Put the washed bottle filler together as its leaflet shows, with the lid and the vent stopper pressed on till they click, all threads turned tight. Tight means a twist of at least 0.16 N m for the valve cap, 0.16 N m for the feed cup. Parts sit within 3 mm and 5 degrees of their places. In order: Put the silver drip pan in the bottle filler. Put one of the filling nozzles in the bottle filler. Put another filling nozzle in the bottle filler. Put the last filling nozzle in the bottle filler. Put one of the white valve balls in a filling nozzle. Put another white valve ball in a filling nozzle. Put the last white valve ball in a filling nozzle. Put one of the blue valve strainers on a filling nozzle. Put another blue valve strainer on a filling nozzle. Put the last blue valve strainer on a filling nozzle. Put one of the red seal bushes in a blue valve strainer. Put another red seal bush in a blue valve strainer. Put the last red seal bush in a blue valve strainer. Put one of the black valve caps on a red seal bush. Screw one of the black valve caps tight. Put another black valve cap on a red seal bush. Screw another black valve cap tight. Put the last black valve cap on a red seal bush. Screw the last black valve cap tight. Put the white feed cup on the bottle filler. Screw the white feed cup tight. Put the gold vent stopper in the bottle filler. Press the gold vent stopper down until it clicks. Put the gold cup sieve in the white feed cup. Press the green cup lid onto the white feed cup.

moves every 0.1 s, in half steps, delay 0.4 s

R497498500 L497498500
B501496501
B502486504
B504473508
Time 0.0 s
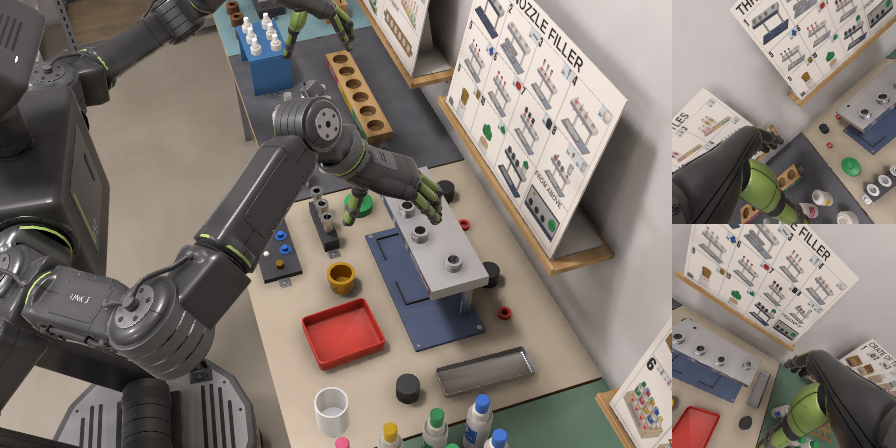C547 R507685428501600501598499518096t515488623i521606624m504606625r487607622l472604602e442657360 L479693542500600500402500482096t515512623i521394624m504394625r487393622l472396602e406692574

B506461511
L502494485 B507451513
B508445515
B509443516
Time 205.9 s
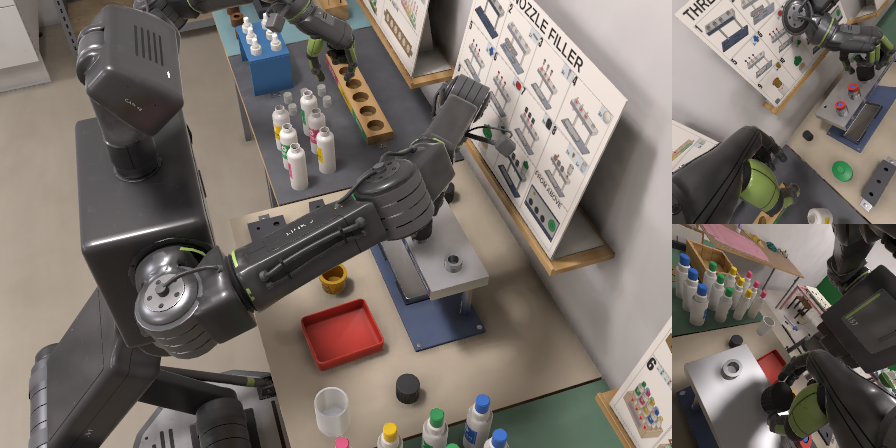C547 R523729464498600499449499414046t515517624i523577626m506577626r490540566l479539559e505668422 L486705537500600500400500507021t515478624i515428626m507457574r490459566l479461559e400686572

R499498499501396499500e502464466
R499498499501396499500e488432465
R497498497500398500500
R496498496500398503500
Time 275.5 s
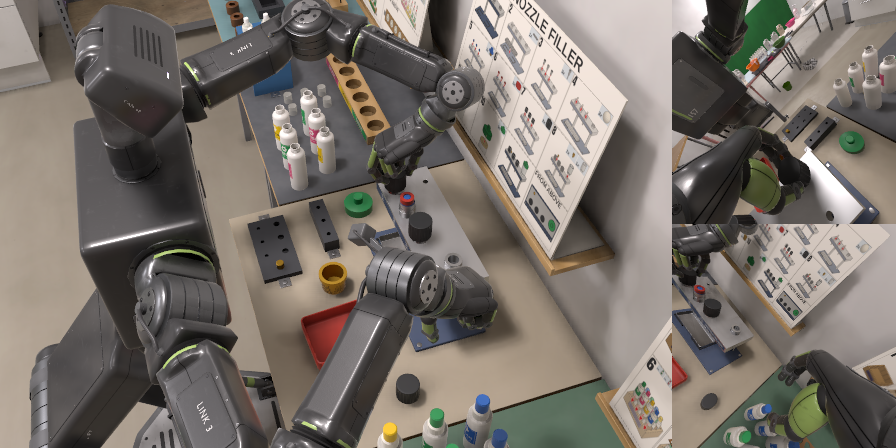C547 R526709394500600500580500559049t515515624i524578625m507579626r490540566l479539560e469678316 L513730494500600500600500505032t524478624i524429626m504435625r490457556l478458551e476674530

R473610535500490500500 L499498501500496500500t494504500i500497500m502490500r500501503l500501503
R473612532501490499500e522518507 L499498499500480500500t494501500m502495500r500502507l501502506
R473610530501490499500e529524512 L500496500500464500500t496499500r500501504l500500503
R474610531501492499500e543518524 L500494500500442500500r500500504l500500503
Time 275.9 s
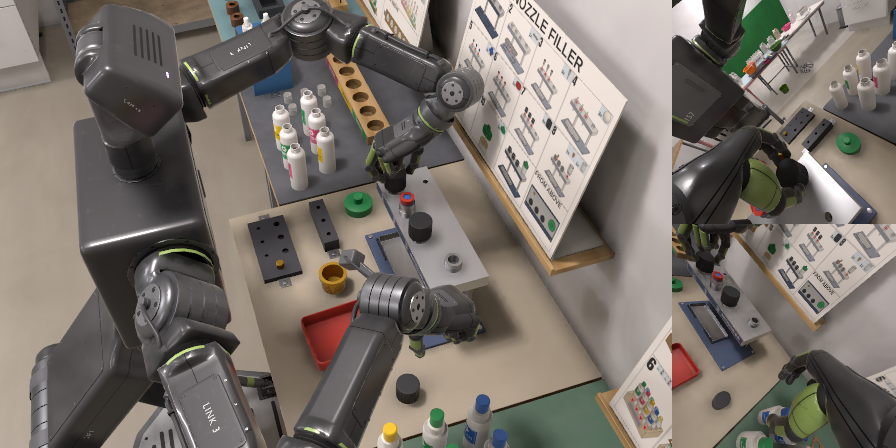C547 R522728400499600500577501564050t515515624i524579625m507580626r490540566l479539560e470682316 L513730495501600501600499503043t522483624i524424626m504428625r490457557l478459552e476674530

R477606531501492499500e549518528 L499494501500424500500m500501500r500500502l500500502
R482590524e538528525 L497494503500418500500r500500502e466494549
R488566513500496500500e523530517 L496488504500420500500r500500502
R494534505 L494470503499444499500r500500502l501500501
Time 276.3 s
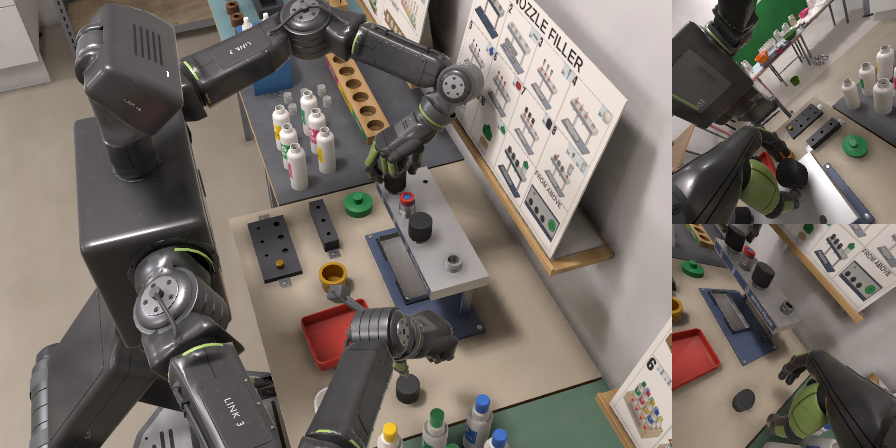C547 R517753406500600500572500569050t515515624i524579625m507580626r490540566l479539560e477685319 L514729494500600501596499529046t516484624i524423626m506422625r490459563l478460557e474675533

R497510500 L491456508499468499500r500501501
L483458523500462500500l500501501
L475468538500446500500l500501501e434480559
L469474549500434500500e418484568
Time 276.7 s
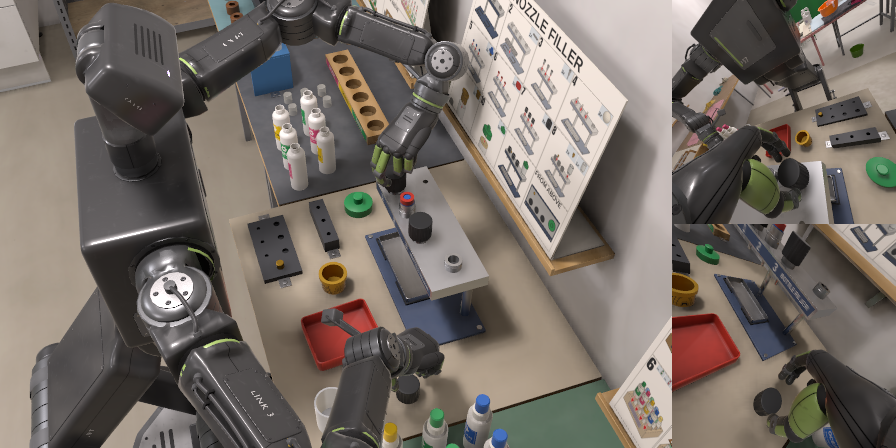C547 R515768410499600500570501572050t515515624i524579625m507580626r490540566l479539560e483690323 L513727495500600501567499574046t516484624i524423626m506423625r490459565l478460559e467672543

L468476548500432500500e411486563
L468480545499434499500e412490555
L469478544499434499500e407492549
L469478544500434500500e406496541
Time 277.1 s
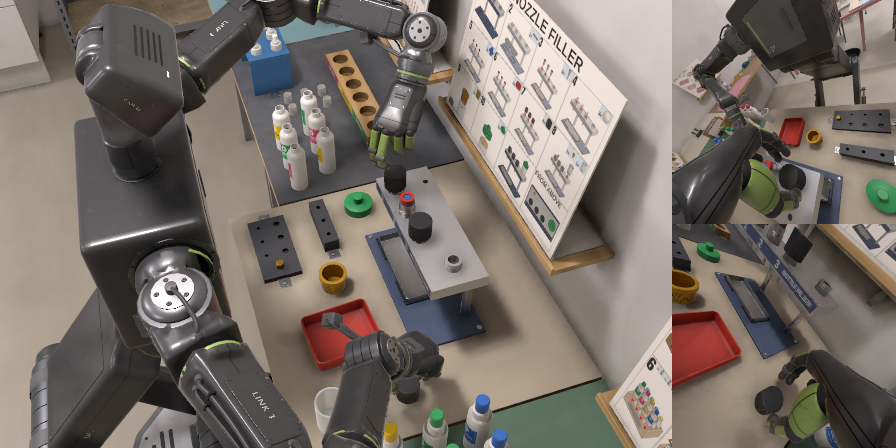C547 R515768410500600500570500571050t515515624i524579625m507580626r490540566l479539560e482690323 L508719503499600501530499595046t516484624i524423626m506423625r490460566l479461560e454668554

L469480544500432500500e409500533
L469480544500432500500e409504527
L469480544500434500500e417508521
L471478542500434500500e418510517
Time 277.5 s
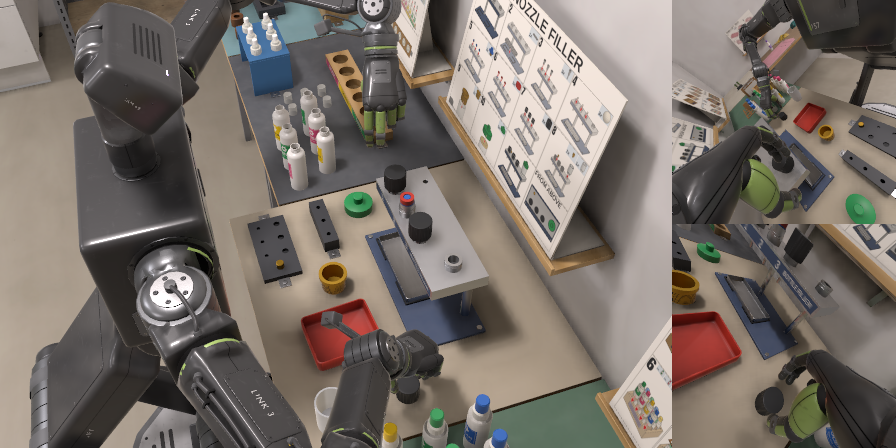C547 R515768410500600500570500571050t515515624i524579625m507580626r490540566l479539560e482690323 L503715512500600501486499599046t516484624i524423626m506423625r490460566l479461560e434667565

L471480542500434500500e423516513
L471480542500432500500e427522509
L469480544501432501500
L469480544501432501500
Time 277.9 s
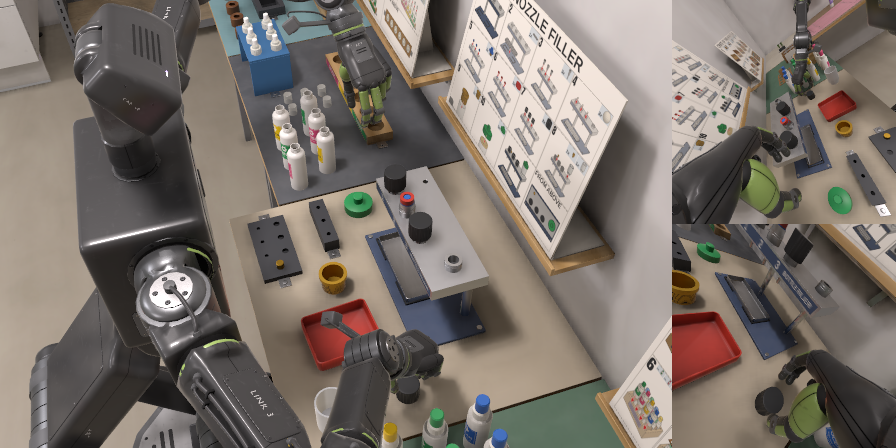C547 R515768410500600500570500571050t515515624i524579625m507580626r490540566l479539560e483690323 L496711521500600500440500580046t516484624i524423626m506423625r490460566l479461560e415668570

L471482542500434500500
L474484537500442500500
L478486530501452501500
L488492516501472501500
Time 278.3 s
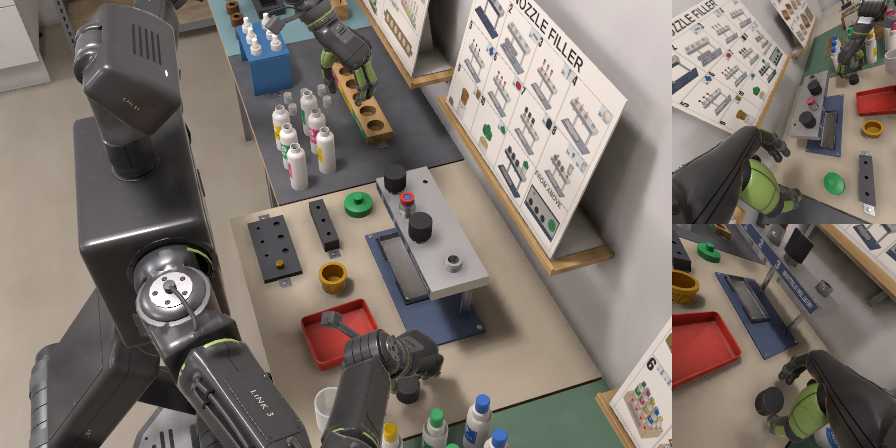C547 R515768410500600500570500571050t515515624i524579625m507580626r490540566l479539560e483690323 L490707531500600500409500541046t516484624i524423626m506423625r490460566l479461560e401674571

hold
hold
hold
hold
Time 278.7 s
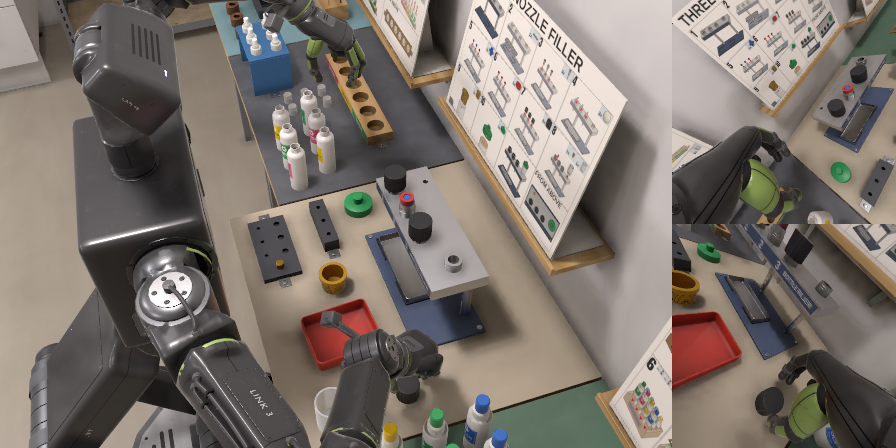C547 R514768410500600500570500571050t515515624i524579625m507580626r490540566l479539560e483690323 L486705538500600500400500507046t516484624i524423626m506423625r490460566l479461560e395678571

hold
R501498499
L500498497
hold
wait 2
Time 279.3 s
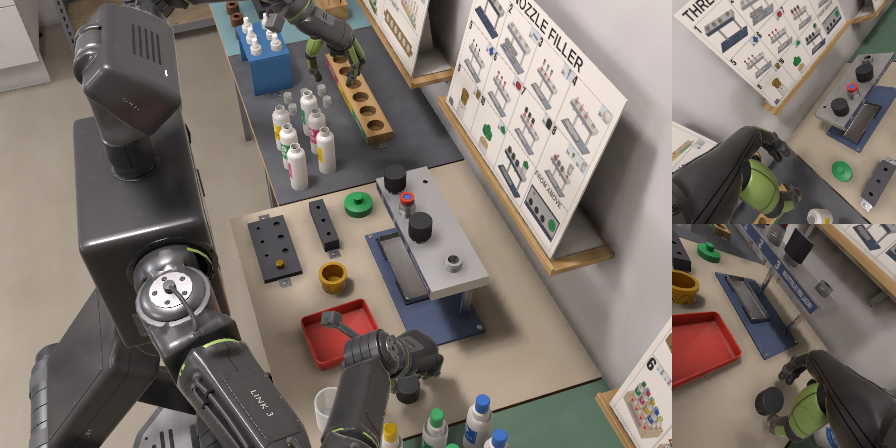C547 R515768410500600500570500571050t515515624i524579625m507580626r490540566l479539560e483690323 L486705537500600500400500507046t516484624i524423626m506423625r490460566l479461560e395678571

R503514500500500497500
R506528500t500505500i500495500m500495500e504522504
R503534500e507524507
R500532497t500505500i500495500m500494500
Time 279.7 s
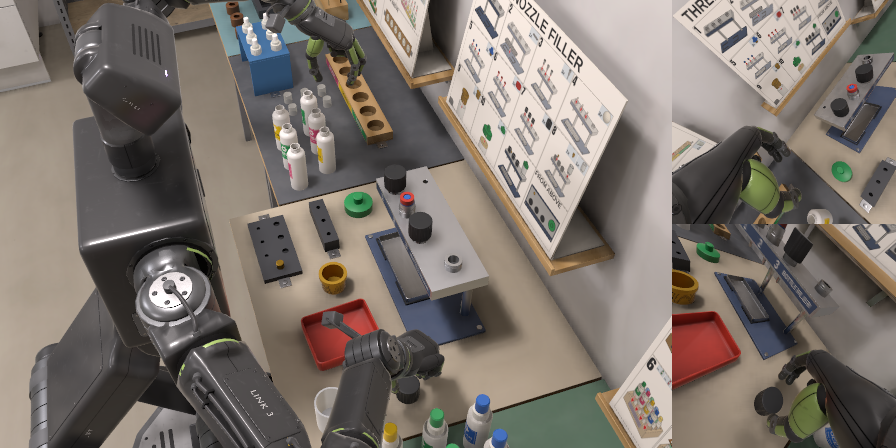C547 R515768410500600500570500571050t515515624i524579625m507580626r490540566l479539560e483690323 L486705537500600500400500508046t516484624i524423626m506423625r490460566l479461560e396678571

R499520499t500504500i500495500m500494500
Rt500504500i500495500m500494500
Rt500499500i500495500m500494500
Rt501504499i500498499m500498499
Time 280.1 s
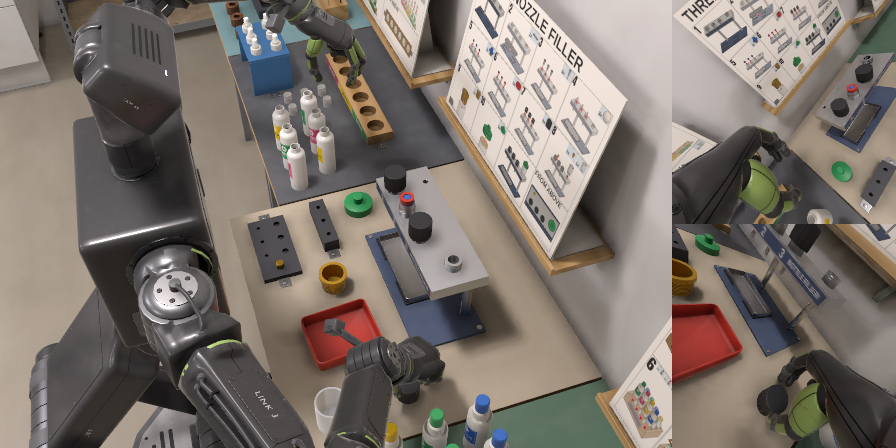C547 R516775410501600500570500571040t515519624i524574625m507575626r490540566l479539560e484694324 L486705537500600500400500508046t516484624i524423626m506423625r490460566l479461560e396678571

Rt501513498i499495499m499496498r500500498l500500498
Rt502523495i499493498m499493497r500500497l501500497
Rt502522495i499491498m499491497r500500497
Rt502522494i499488497m500489496r500500497l501501497
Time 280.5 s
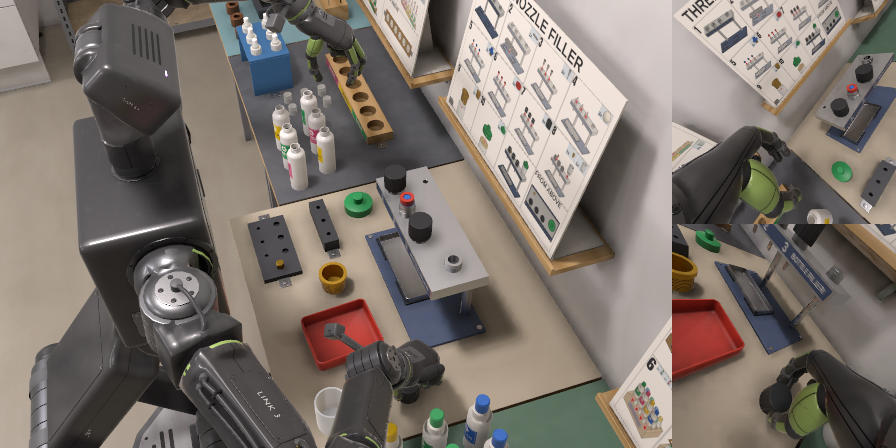C547 R516776410501600500570500571036t515519624i524570625m507569626r490540566l479539560e484694325 L486705537500600500400500508046t516484624i524423626m506423625r490460566l479461560e396678571

R500496500r500500497
R499480501r500500497l500500498
R495458507500498500500r500500497l500500498
R487432522500492500500
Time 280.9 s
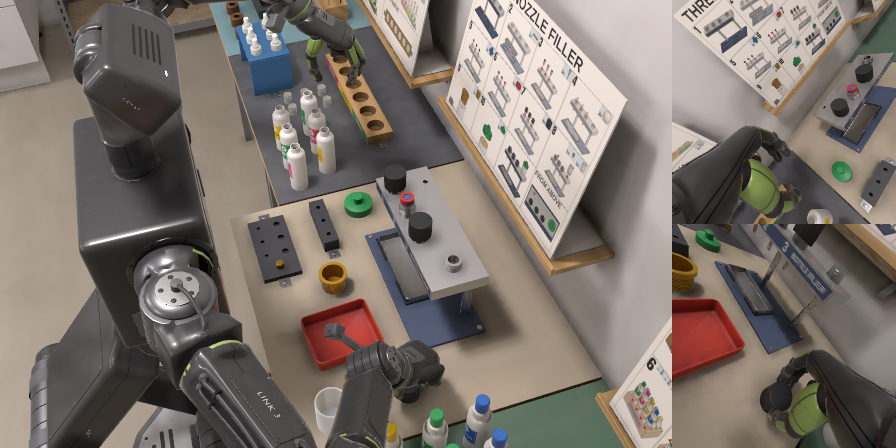C547 R516776410501600500570500571033t515523624i524571625m506570625r490540562l479540556e484694325 L486705537500600500400500508046t516484624i524423626m506423625r490460566l479461560e396678571

R478412541500486500500r500501498l500501498
R473406559500484500500
R472406571500484503500e547456541
R479408575500484503500t501521495r500501498l500501498
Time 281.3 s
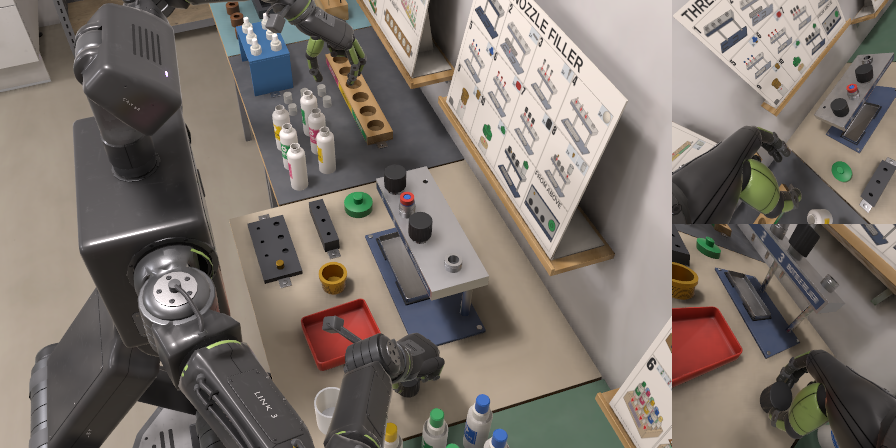C547 R515767412501600500568499573033t515523624i524571625m506570625r490540559l479540554e484692324 L486705537500600500400500508046t516484624i524423626m506423625r490460566l479461560e396678571

R486408577499486501500
R491410577500490500500
R496412579500492500500r499502499
R501416582500494500500e541438582
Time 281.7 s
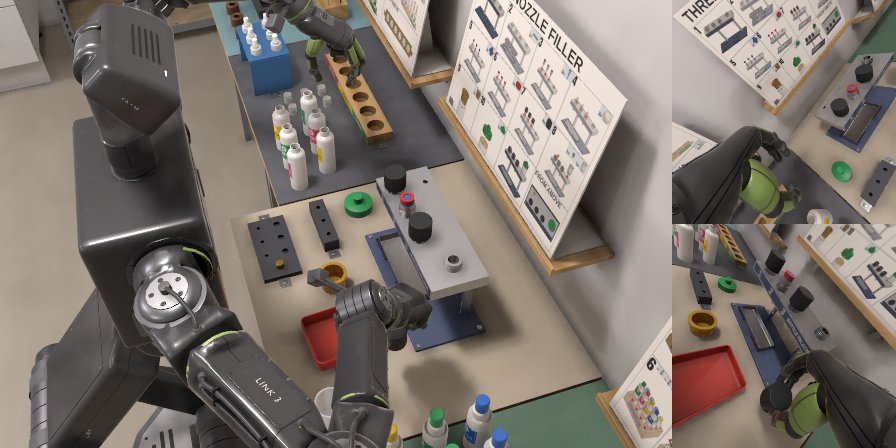C547 R509747426500600500559500581033t515523624i524571625m506570625r490541557l478541552e492683331 L486705537500600500400500508046t516484624i524423626m506423625r490460566l479461560e396678571

R506420588500494500500e535438587
R514430597501494499500e533450594
R521444602e530464599
R532466605503496500500e527478602
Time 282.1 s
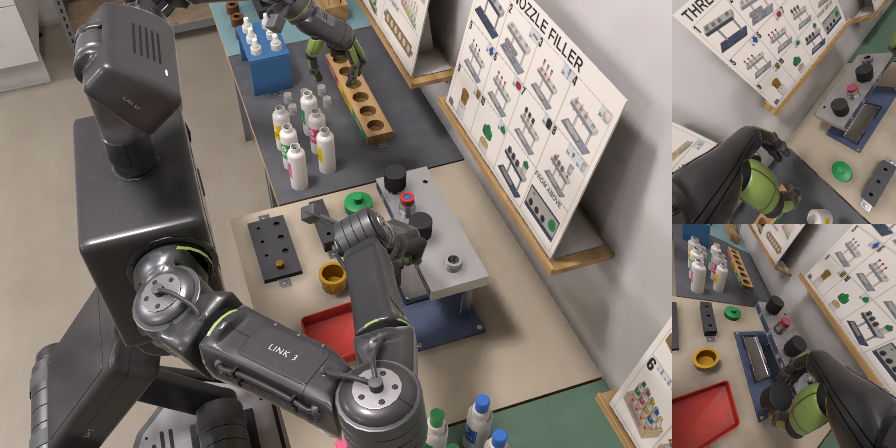C547 R508729444500600500554500584033t515522624i524570625m506570625r490543555l478542551e503671347 L486705537500600500400500508046t516484624i524423626m506423625r490460566l479461560e396678571

R537486601503496500500
R534506583501496499500 L497498497
R527520557
R516516526
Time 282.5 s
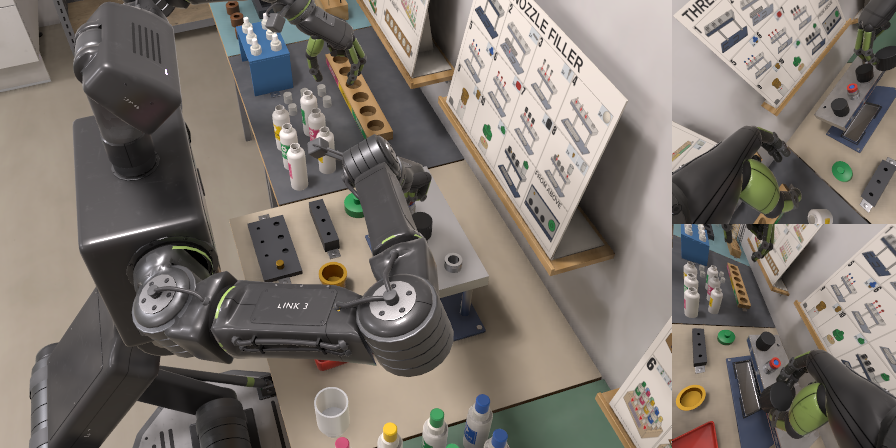C547 R513717466500600500551500586033t515522624i524570625m506570625r490543555l478542551e509662369 L486705538500600500400500508046t516484624i524423626m506423625r490460566l479461560e396678571

hold
hold
R499498496
hold
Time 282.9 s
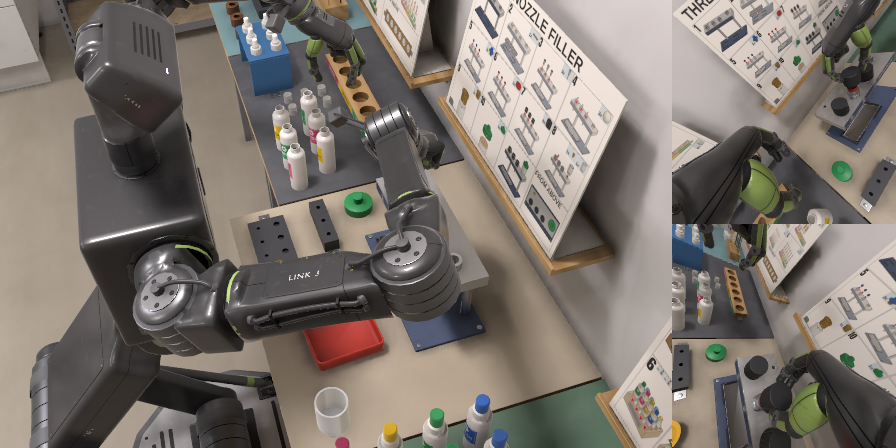C547 R519719480499600500549501587033t515522624i524570625m506570625r490543555l478542551e512664382 L486705538500600500400500508046t516484624i524423626m506423625r490460566l479461560e395678571

hold
R499502499501500504500
R497506497503500506500
R499510496501500504500
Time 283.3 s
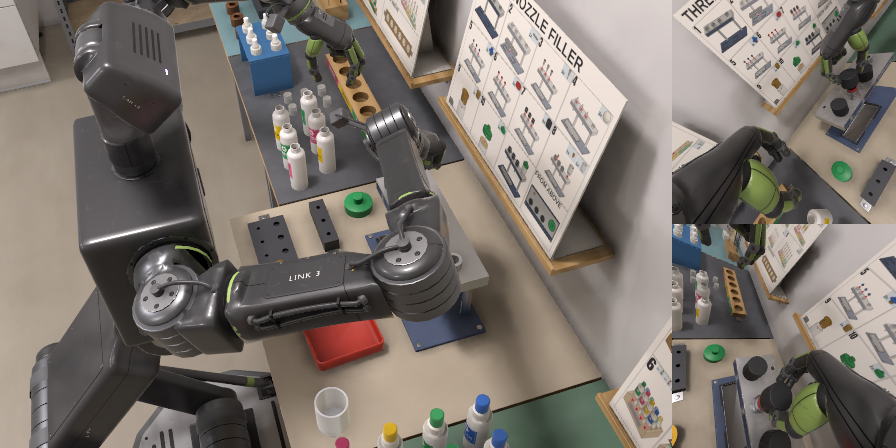C547 R519719480500600500549500587033t515522624i524570625m506570625r490543555l478542551e512664382 L486705537500600500400500508046t516484624i524423626m506423625r490460566l479461560e395678571

R499514496
R499520499500500503500
R500524500498500504500
R504522499498500507500
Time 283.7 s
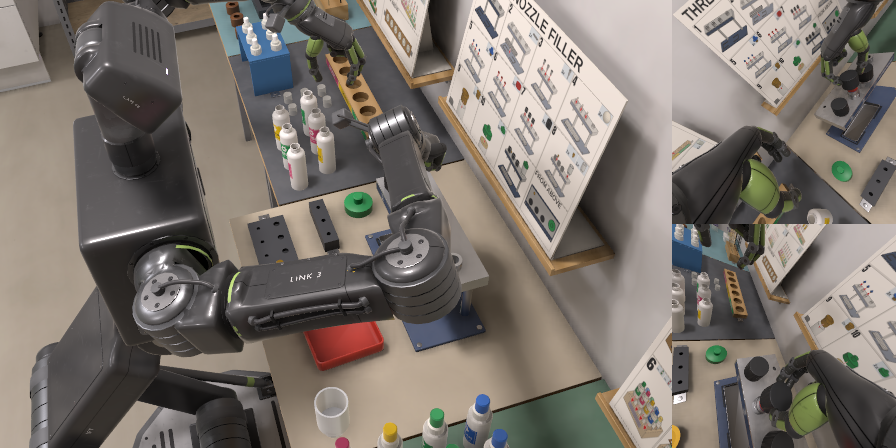C547 R519721480497600501549500587033t515522624i524570625m506570625r490543555l478542551e512666381 L486705538500600500400500508046t516484624i524423626m506423625r490460566l479461560e395678571

R504518499500500508500
R503510497500500506500
R499506496
R493502495
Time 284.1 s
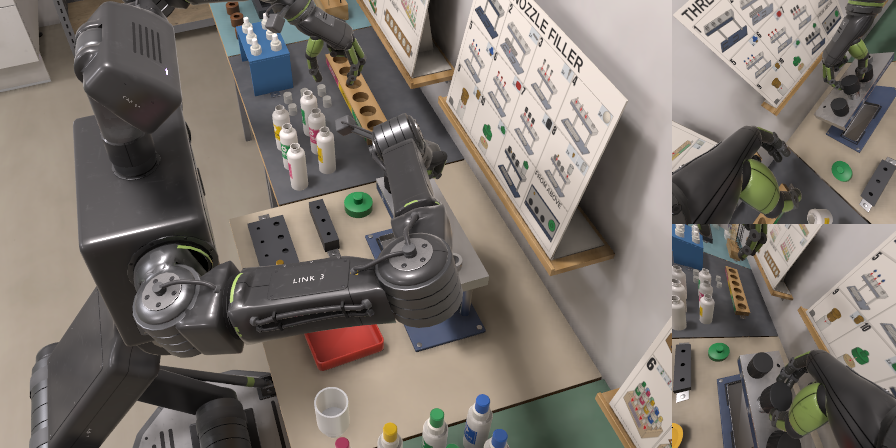C547 R519727480493600500549504587033t515522624i524570625m506570625r490543555l478542551e513669382 L486705538500600500400500508046t516484624i524423626m506423625r490460566l479461560e395678571

R492502497500500497500
R493502495502500493500
R495500497503500492500t503522494i498488497m500490497
R497500497502500493500
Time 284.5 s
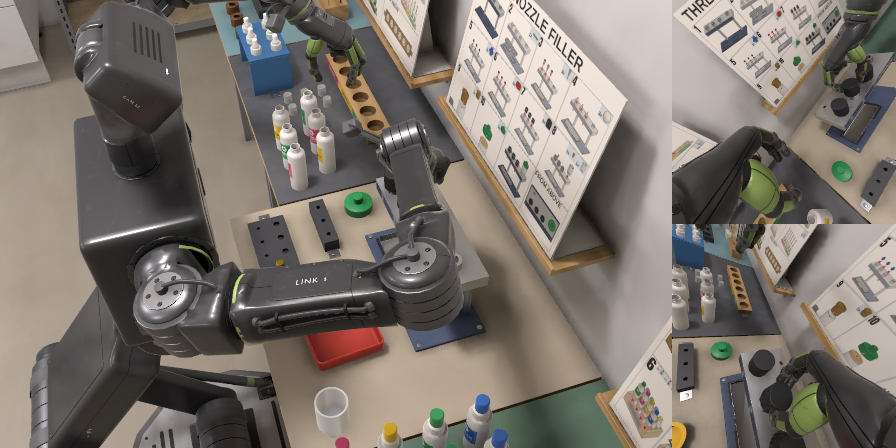C547 R519728480491600500549505587033t514522624i524570625m506570625r490543555l478542551e514670382 L486705538500600500400500508046t516484624i524423626m506423625r490460566l479461560e395678571

hold
hold
hold
R499500499500538500500e505518514
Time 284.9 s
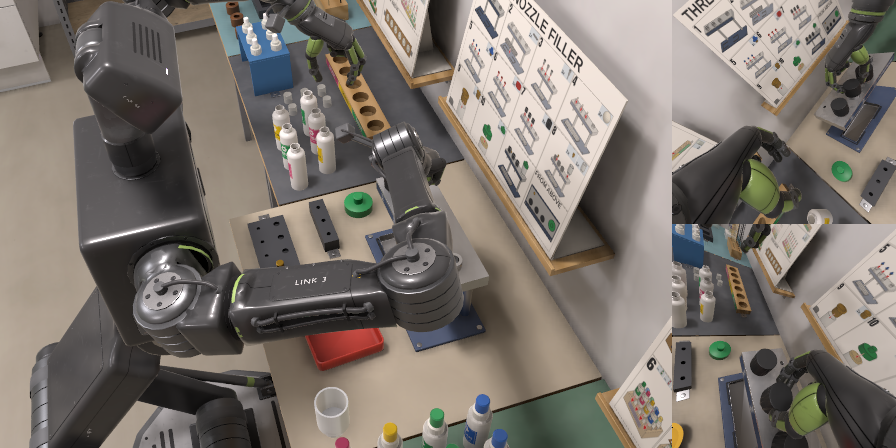C547 R519729480496600501549501587033t514522624i524570625m506569625r490543555l478542551e514670382 L486705537500600500400500508046t516484624i524423626m506423625r490460566l479461560e395678571

R500500497499576499500
R500500497500596497500e499496562
R499500499500604497500
R500500497500610497500
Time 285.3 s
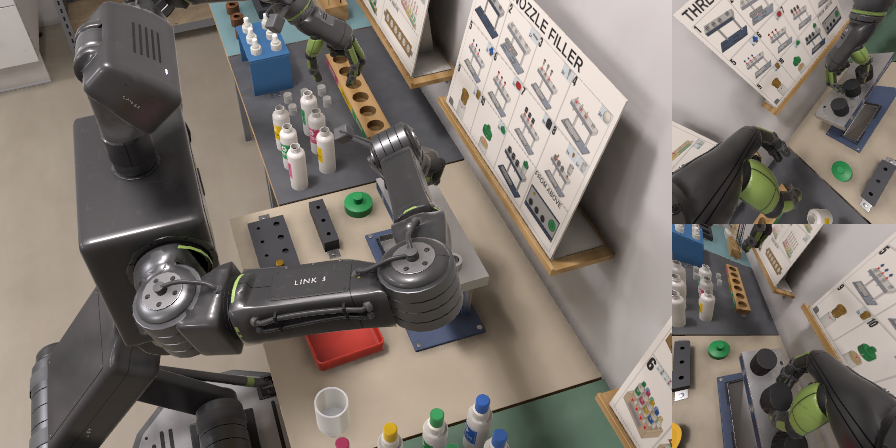C547 R519729480496600501558501582033t515522624i524570625m506569625r490543555l478542551e514671383 L486705537500600500400500508046t516484624i524423626m506423625r490460566l479461560e395678571

R500498497499612499500
R500498497499614499500
R500498497499612499500e470498599
R501498499499612499500
